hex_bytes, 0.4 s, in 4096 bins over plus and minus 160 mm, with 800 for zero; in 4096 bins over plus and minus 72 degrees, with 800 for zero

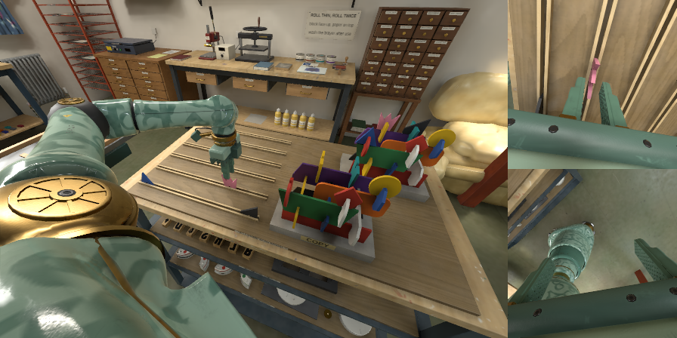R 413 229 -88, 0 100 0, 69 0 -72, 110. L -83 430 479, 0 100 0, 36 0 93, 21. Base. Head 46 41. Camera 522, 0 66 76, 100 0 0

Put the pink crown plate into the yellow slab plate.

8008008008008008000008057F6979800800800CE0800800800800800
